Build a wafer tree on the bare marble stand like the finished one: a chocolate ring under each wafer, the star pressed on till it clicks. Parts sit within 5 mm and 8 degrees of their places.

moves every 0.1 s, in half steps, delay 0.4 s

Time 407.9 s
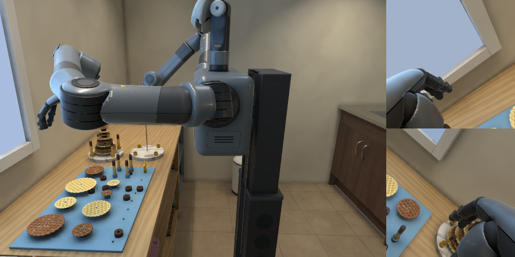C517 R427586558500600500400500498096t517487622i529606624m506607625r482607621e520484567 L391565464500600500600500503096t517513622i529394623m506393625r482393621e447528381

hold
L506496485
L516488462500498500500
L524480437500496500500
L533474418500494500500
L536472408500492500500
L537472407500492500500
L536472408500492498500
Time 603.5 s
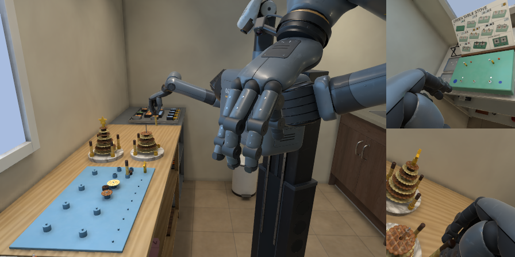C517 R451595609498600501413497549003t517537624i525560625m506551624r487541560e557575574 L523530331500600500572500569096t517513622i529394623m506393625r482393621e623506371

R500524498
hold
R498500500
hold
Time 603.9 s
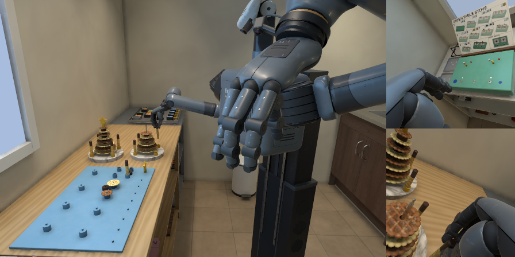C517 R451614610498600502418497557003t516537623i525560625m506552624r487541560e557582569 L523530330500600500572500569096t517513622i529394623m506393625r482393621e623506371

R500500500
hold
R502502498498500500500
R507504495494500501500
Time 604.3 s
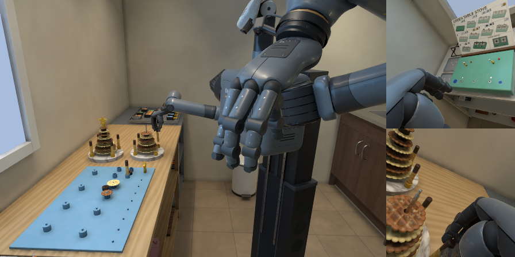C517 R451616610498600502418497557003t516537623i525560625m506552624r487541560e557582569 L523530330500600500572500569096t517513622i529394623m506393625r482393621e623506371

R509508493490500502500
R509510491490500502500
R507512493491500503500
R503512496
R500514500t502504499
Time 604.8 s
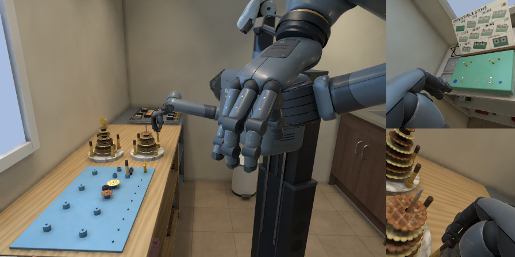C517 R452617609497600499418498557003t516537623i525560625m506552624r487541560e558582568 L523530330500600500572500569096t517513622i529394623m506393625r482393621e623506371

R500514500
R500516500
R500518500
R500518500
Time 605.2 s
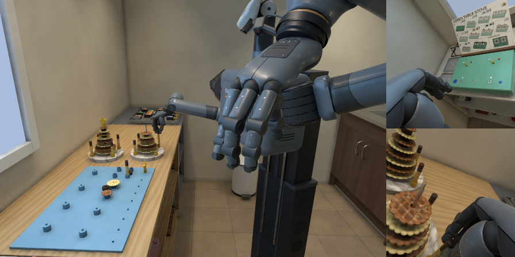C517 R453619608496600494418500557003t516537623i525560625m506552624r487541560e559583567 L523530330500600500572500569096t517513622i529394623m506393625r482393621e623506371

R500516500
R500512500
hold
hold
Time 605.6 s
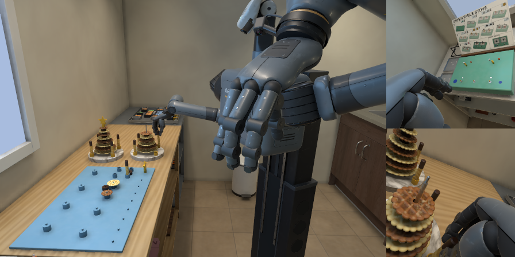C517 R453622608496600494418500557003t517537624i525560625m506552624r487541560e559584566 L523530330500600500572500569096t517513622i529394623m506393625r482393621e623506371

hold
R500500500500502500500t500502499i500498499
R500500500500504500500t500501500i500499500
Rt500499500i500501500m500501500
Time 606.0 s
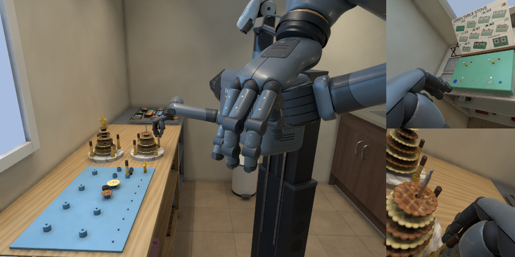C517 R453624608496600494418500557002t518537623i525560625m506552624r487541560e559585565 L523530330500600500572500569096t517513622i529394623m506393625r482393621e623506371

Rt500498500i500502500m500502500
Rt500497500i500502500m500503500
Rt500497500i500503500m500504500
Rt500492500i501508500m500513500r500499503
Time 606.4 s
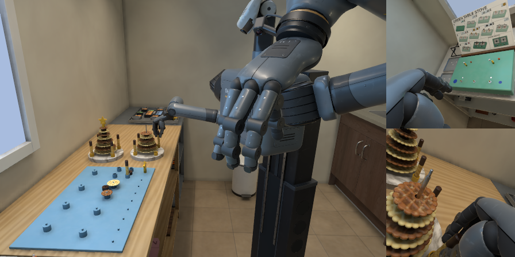C517 R453624608496600494419500558003t517537624i525561625m506552624r487541560e559585565 L523530330500600500572500569096t517513622i529394623m506393625r482393621e623506371

R500490502t500487500i501512500m500517500r500499505
R498466502500498500500t500484500i501515500m500520501r500499505
R498438498i501509500r500500504
R499416492500502500500i500503500m500507500
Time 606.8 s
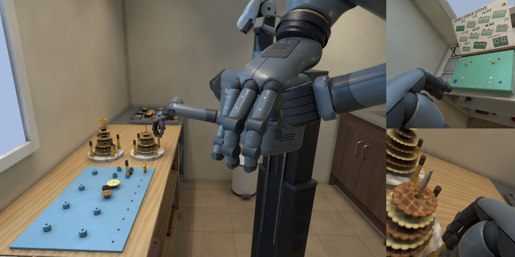C517 R453624608496600494419500558010t517533624i525564625m506555624r487541560e559585565 L523530330500600500572500569096t517513622i529394623m506393625r482393621e623506371

R495410477500504500500e499476522
R489418454500506502500r500500501e493482519
R480438430498508502500
R477464413498510502500
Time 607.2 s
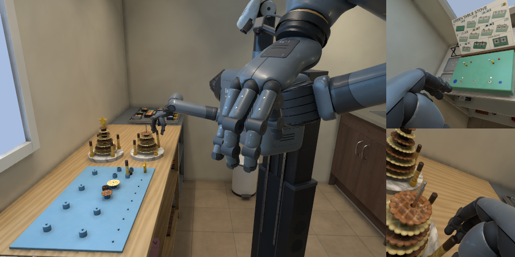C517 R453617608495600494418500557041t517519624i526578625m506575625r487540565e559583567 L523530330500600500572500569096t517513622i529394623m506393625r482393621e623506371

R475488403500510500500
R473508401500508500500
R473520403498508502500
R474524405498510502500
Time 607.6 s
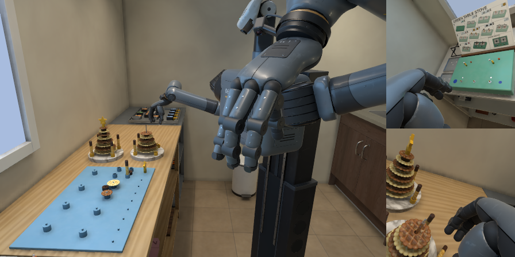C517 R450599596494600494422499562044t517516624i526577625m506577624r487540567e557581570 L523530330500600500572500569096t517513622i529394623m506393625r482393621e623507371

R475526403498510502500e464518495
R475526403500510502500e458516496
R475526403500510502500e451522492
R473526403498508502500e443526489
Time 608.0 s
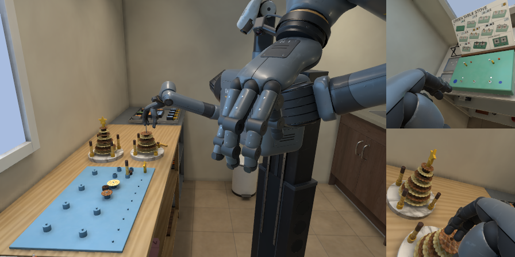C517 R445601574492600494427498568044t517516624i526577625m506577624r487540567e550585569 L523530330500600500572500569096t517513622i529394623m506393625r482393621e623507371

R474528405498508502500e440526483
R474532407498508502500e439526476
R476538409498506500500e442526471
R477544415498504500500e448526468
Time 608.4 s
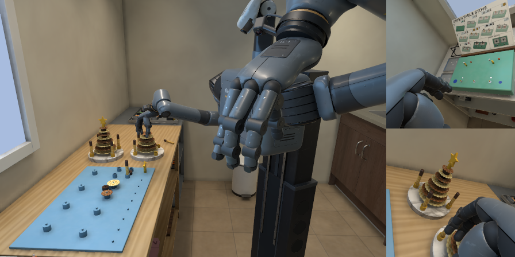C517 R440606555490599495432497573044t517516624i526577625m506577624r487540567e543588567 L523530330500600500572500569096t517513622i529394623m506393625r482393621e623506371

R480548430498504500500e464522470
R490546458e485514481
R497534481
R499516496
